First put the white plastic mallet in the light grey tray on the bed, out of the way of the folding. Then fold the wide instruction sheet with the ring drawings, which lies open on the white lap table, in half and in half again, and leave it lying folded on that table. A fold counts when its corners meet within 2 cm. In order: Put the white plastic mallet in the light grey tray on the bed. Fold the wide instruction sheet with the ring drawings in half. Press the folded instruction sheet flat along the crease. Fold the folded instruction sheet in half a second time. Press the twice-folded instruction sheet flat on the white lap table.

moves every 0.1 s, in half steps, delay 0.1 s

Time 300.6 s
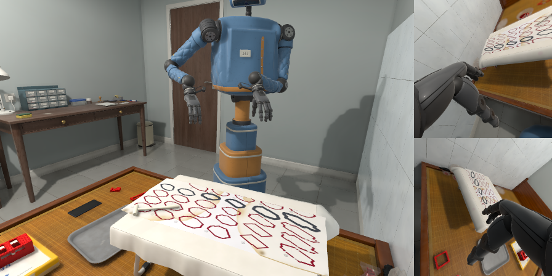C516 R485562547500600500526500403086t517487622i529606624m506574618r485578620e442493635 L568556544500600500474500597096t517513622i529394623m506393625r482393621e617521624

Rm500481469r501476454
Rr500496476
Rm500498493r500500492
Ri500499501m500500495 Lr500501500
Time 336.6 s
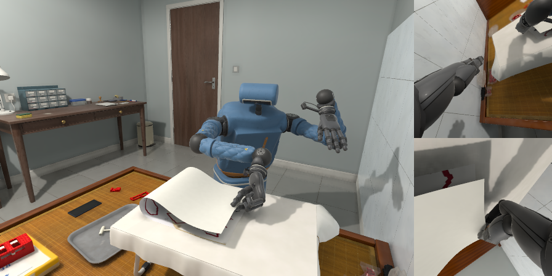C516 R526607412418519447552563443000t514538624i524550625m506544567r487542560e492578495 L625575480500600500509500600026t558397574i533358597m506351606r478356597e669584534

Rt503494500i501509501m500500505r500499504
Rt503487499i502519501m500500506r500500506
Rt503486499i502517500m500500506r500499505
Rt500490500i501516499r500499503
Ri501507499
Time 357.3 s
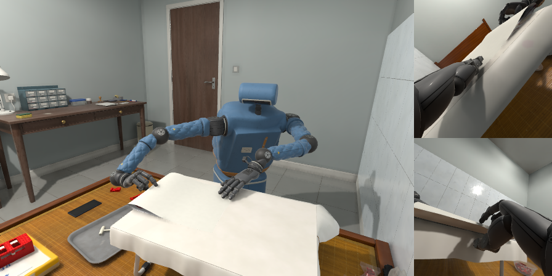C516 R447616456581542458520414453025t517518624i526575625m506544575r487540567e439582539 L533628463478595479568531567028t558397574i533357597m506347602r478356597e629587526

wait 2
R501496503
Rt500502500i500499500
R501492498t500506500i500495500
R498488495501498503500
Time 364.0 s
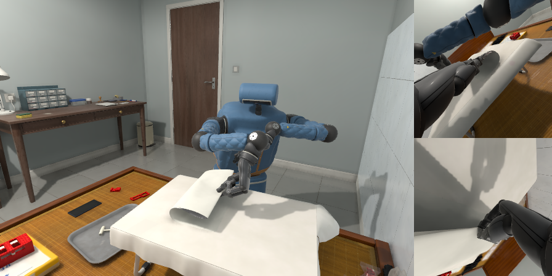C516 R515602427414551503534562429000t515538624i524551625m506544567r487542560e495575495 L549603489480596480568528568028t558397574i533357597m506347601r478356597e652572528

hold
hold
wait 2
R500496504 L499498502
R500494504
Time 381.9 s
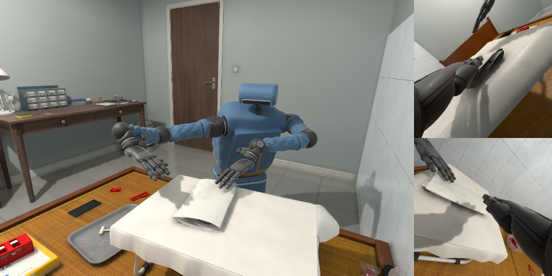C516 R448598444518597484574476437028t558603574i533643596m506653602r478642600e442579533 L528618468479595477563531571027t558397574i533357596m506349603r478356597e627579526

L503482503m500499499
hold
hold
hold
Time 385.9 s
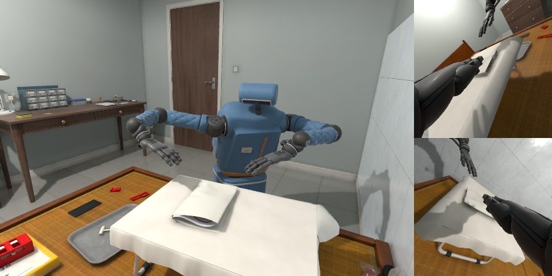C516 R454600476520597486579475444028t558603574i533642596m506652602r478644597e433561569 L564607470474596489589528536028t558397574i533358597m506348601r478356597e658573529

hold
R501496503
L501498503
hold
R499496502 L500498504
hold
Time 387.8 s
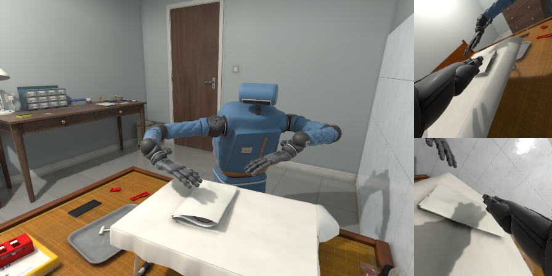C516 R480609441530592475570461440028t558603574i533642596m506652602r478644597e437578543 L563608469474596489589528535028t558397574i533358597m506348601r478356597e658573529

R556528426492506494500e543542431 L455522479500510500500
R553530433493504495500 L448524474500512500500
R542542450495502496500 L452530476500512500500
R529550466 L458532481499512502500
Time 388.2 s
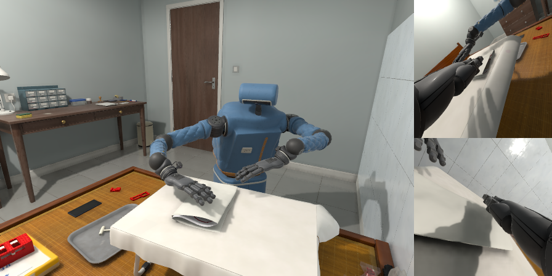C516 R492617425534589469566454440028t558603574i533642596m506652602r478644597e446588529 L553614464474596493592527528028t558397574i533358597m506348601r478356597e645579526

R516550483 L473540491
R506548496 L490548498498502499500
R501542503 L500544500e483522504
R501534503 L498536504e486518503
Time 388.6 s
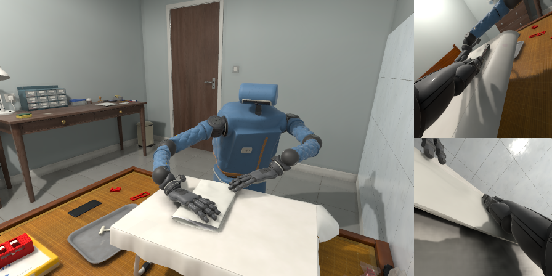C516 R494629421534589469565454440028t558603574i533642596m506652602r478644597e450594524 L548624462473596493593527523028t558397574i533358597m506348601r478356597e634585526

R501524503 L501526503
R503522503 L503522503
R503522503 Lm500501502
R501520503501500503500
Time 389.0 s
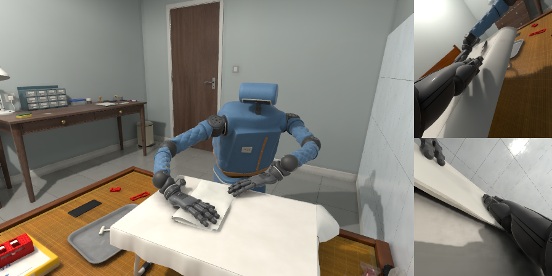C516 R494632421535588468565453440028t557603574i533643596m506653601r478644597e452596524 L548629462471596492593530523030t558397574i534356594m506344598r478354595e633589526

R501512503 L501500503i500502503m500504505r500502503
R501502503 L501488503m500504506r500503503
R501490503i500499501 L501474503i500502503m500505506
R503476503i500499502 L500462504i500502502m500504505r500502502
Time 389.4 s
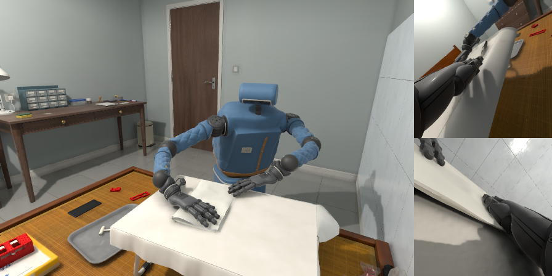C516 R494631421534589469565454440028t558603574i533643596m506653601r478644597e451596524 L547627461472596493593529523028t558397574i533357597m506347602r478357598e634588526

R503460503 L500452504i500501501
R500450504i500500501 L504446506i500500499m500499499r500499499e497464497
R497446507 L511442509500498500500i500499499m500498498e512456496
R491442511i500500499 L521442513500496500500i500499499e528460501
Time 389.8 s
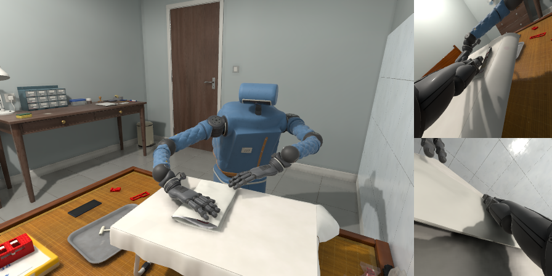C516 R494622421534589469565454440028t558603574i533643597m506653601r478644597e450592525 L548616462473596493593528524028t558397574i533358597m506348603r478356598e636579525

R475446529 L542452524500492500500m500499499e559474505
R457452547 L561460536500486500500e584480511
R446458558i500499500 L570462540502484501500e593476521
R439462564i500499500 L570466540500486500500e584472526
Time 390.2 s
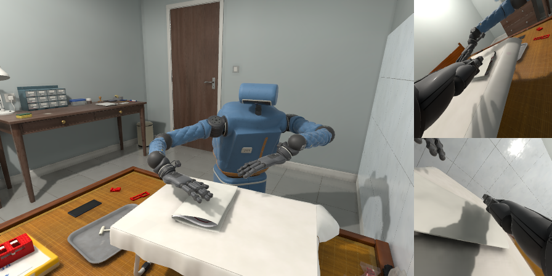C516 R487613428534589468565454440027t558603574i533640600m506653601r478644597e445587530 L558608467474596491591528531028t558397574i533357597m506347602r478356597e648574527

R436464567i500503496 L561474536500488500500e569478526
R436464567 L547478528502490501500e549484522
R436464567 L526486515
R436464567 L508494506
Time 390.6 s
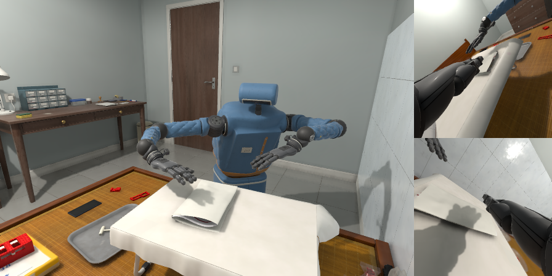C516 R471604445534589468565454440026t558603574i533640600m506653601r478644597e435574549 L571603473475596489588528539028t558397574i533357597m506347602r478356597e666567533

R437464565 L501498503500500500500
R439464564
R447468556i500499500
R458476543i500503496
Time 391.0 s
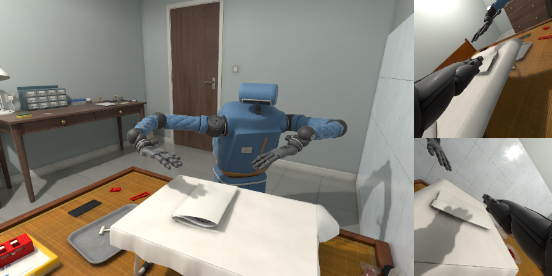C516 R459598457534589468565453440026t558603574i533640600m506653601r478644597e433566559 L571603473475596489588528539028t558397574i533357597m506347602r478356597e666567533

R479486524
L501498503
hold
R501498503
R504500502i500499500
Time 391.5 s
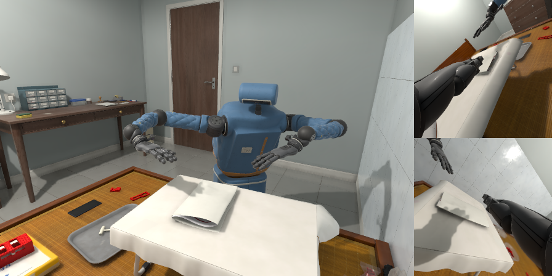C516 R455596461534589468565454440027t558603574i533640600m506653601r478644597e433563564 L571603473475596489588528539028t558397574i533357597m506347602r478356597e666567533

R515514491504494506500i500503496
R526530478506486511500
R537544468509482515500
R545550464513480516500
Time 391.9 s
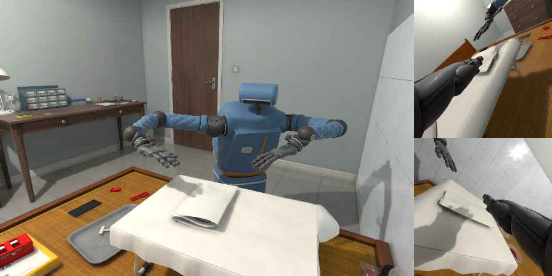C516 R458600459532591473570458442026t558603574i533639601m506653601r478644597e433565559 L571603473475596489588528539028t558397574i533357597m506347602r478356597e666567533

R545554464512478518500i500499500
R541556469510480517500i500503496
R528560479506488511500
R515562491502494505500
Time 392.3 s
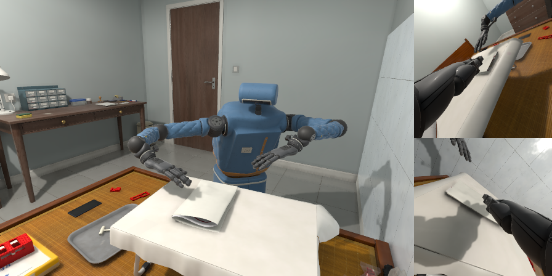C516 R466613451523596486583473451026t558603574i533638602m506653601r478644597e438580542 L571603473475596489588528539028t558397574i533357597m506347602r478356597e666567533

R504560500
R504554502
R501540503i500499500
R500530504i500500499
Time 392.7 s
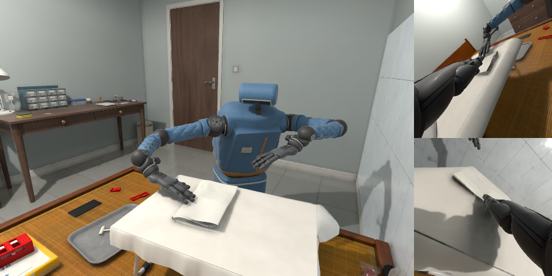C516 R468627449522597488585475453027t558603574i533641599m506653601r478644597e439585539 L571603473475596489588528539028t558397574i533357597m506347602r478356597e666567533

R500526504i500500499
R500518504i500500499m500498503
R500492504i500499499m500497504
R501464503i500499500m500496505r500498503
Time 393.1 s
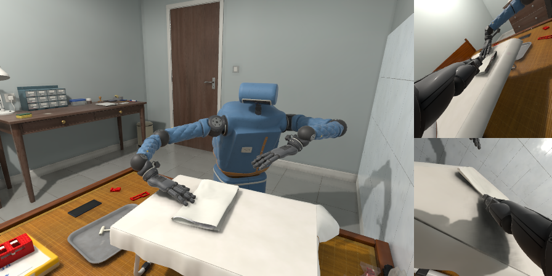C516 R468629449525596486584471454030t558603574i534645594m506656598r478646595e439586539 L571603474475596489588528539028t558397574i533357597m506347602r478356597e666567533

R499438493i500499498m500496505
R493428480i500500498r500499501e520500463
R484450459i500500499m500500499
R479478440i500500501m500501498r500500499
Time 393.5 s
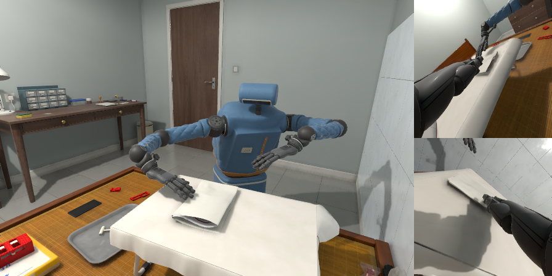C516 R467618446522597488585475453027t558603574i533642596m506651603r478644598e441585536 L571603473475596489588528539028t558397574i533357597m506347602r478356597e666567533

R482498439i500500501m500502498r500501499
R487512452
R489524463
R494540478
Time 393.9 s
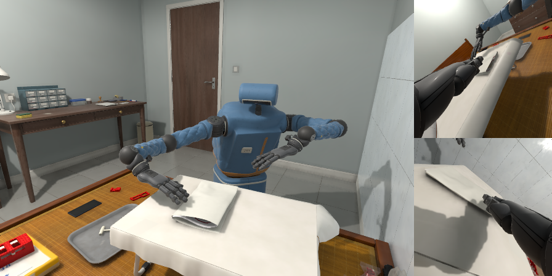C516 R462618432522597488585475453028t558603574i533643596m506653601r478644597e457585515 L571603473475596489588528539028t558397574i533357597m506347602r478356597e666567533

R500554494
R500550504
R502536505
R502526505
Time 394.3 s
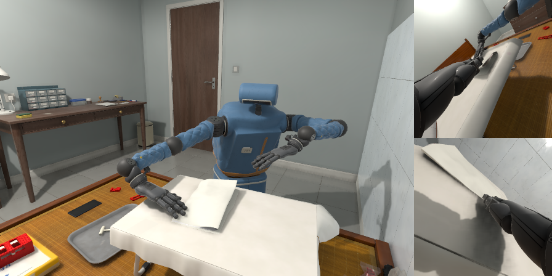C516 R462628430523596487585474454030t558603574i533644595m506656598r478646595e460588512 L571602474475596489588528539028t558397574i533357597m506347602r478356597e666567533

R504518506m500496504r500498503
R504496506i500497505m500495506r500497504
R504472506i499496506m500493507r501496505
R504444506i499496505m500494507r500498502
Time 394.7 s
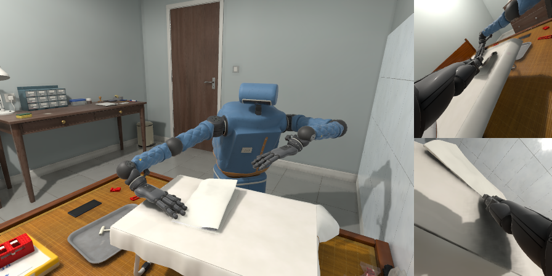C516 R462629430524596486584472454031t558603574i534645594m506656597r478646595e460588513 L571603473475596489588528539028t558397574i533357597m506347602r478356597e666567533

R501424509m500496504r500499501
R495424524498504499500i500501498m500500501r500500499
R490436541496508494500i500502498m500502498r500500499
R480446559493510491500i500502498m500503497
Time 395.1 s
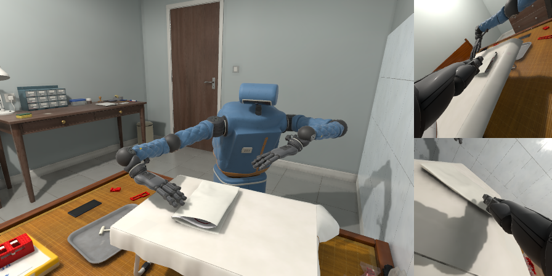C516 R461615432522597487584474453026t558603574i533641598m506650604r478644598e456584516 L571603473475596489588528539028t558397574i533357597m506347602r478356597e666567533

R476450574490514487500
R472450584489516485500i500500499
R473448586490514483500
R476452579492514484500i500500499 L501498503
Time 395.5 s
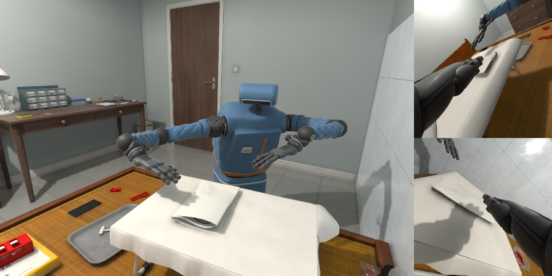C516 R455603449530593476575462446028t558603574i533643597m506653601r478644597e435575547 L571603473475596489588528539028t558397574i533357597m506347602r478356597e666567533

R480460565493512486500i500500501e483432579
R484474545495508491500i500500501e493468549
R493488521
R500496506501500498500
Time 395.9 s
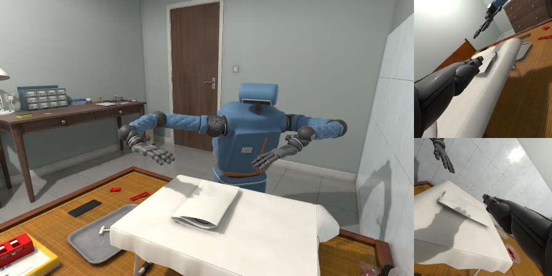C516 R452596460535589469568454442028t558603574i533643596m506653601r478644597e433564560 L571603474475596489588528539028t558397574i533357597m506347602r478356597e666567533

L502496501
R501496503500500500500i500500499
R512500492501500503500
R531506472504498506500i500500499
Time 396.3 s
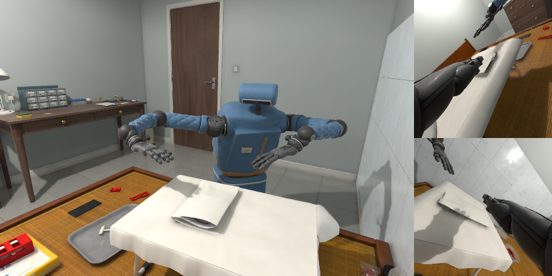C516 R451596460535589470567453442028t558603574i533642598m506653601r478644597e433563561 L571603473475596489588528539028t558397574i533357597m506347602r478356597e666567533

R552514452505498509500i500499500 L501498503
R564518440507500509500i500499500
R568520435509498510500i500503496
R569522433509498510500
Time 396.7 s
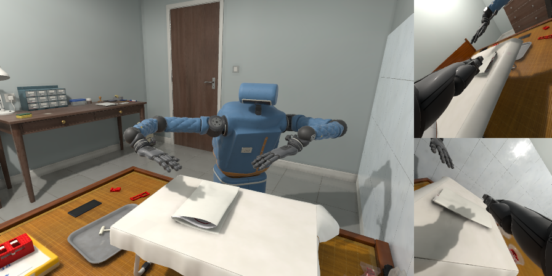C516 R461599450530592474570460441026t558603574i533638602m506653601r478644597e435571550 L571603473475596489588528539028t558397574i533357597m506347602r478356597e666567533

R569522431506500511500i501505494
R572518430505498513500
R570522434506498511500
R566528440505498509500
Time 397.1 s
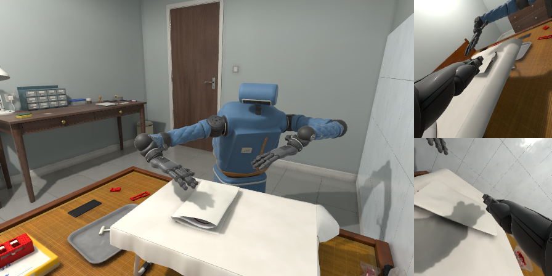C516 R476605434524595481574470440027t558603574i533640600m506653601r478644597e446588529 L571603473475596489588528539028t558397574i533357597m506347602r478356597e666567533

R555536451503500508500i500499500
R543544464500500504500i500503496
R528550479
R511552494
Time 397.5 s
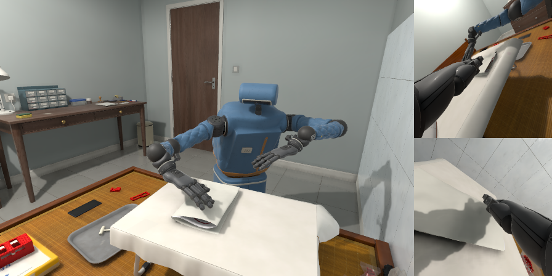C516 R488614423519597485576476439026t558603574i533638602m506653601r478644597e457591516 L571603473475596489588528539028t558397574i533357597m506347602r478356597e666567533

R504546502
R501538503i500499500
R501528503i500503496
R501520503
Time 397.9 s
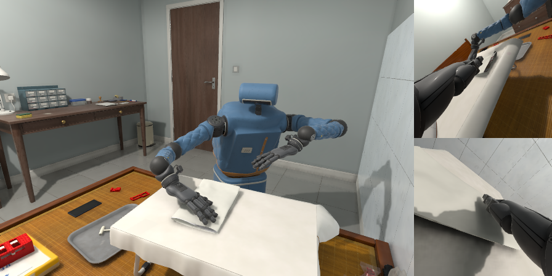C516 R490625421519597485576476439026t558603574i533640601m506653601r478644597e459596516 L571603473475596489588528539028t558397574i533357597m506347602r478356597e666567533

R500516504i501504495
R501510503i500500499
Ri500500498
Ri500500498m500498502
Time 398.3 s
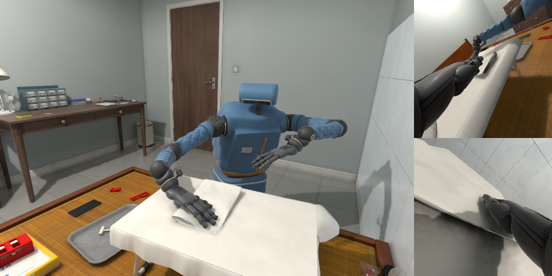C516 R490628421521596483575473440029t558603574i533643597m506654600r478644597e458597517 L571603473475596489588528539028t558397574i533357597m506347602r478356597e666567533

Ri500500497m500498503
R500500504
R500492504i500500496m500497504
R500482504i500500498m500497503r500500501
